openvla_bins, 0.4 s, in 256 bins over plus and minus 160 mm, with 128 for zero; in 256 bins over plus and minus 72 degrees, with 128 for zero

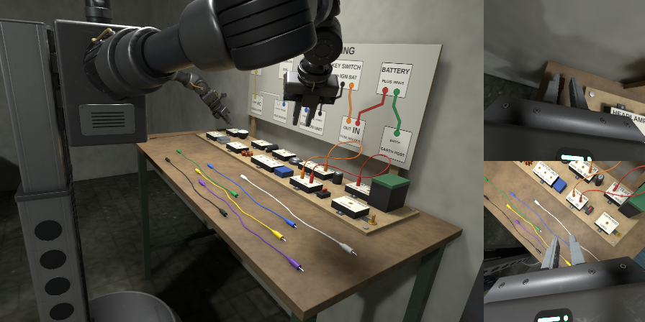R 145 -100 740, -3 62 78, 99 9 -4, 20. L -71 -221 1740, 50 57 65, 61 30 -73, 21. Base. Camera 415, 6 -94 -33

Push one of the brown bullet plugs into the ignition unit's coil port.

128 128 128 128 128 128 46 126 145 134 128 128 128 48 128 128 128
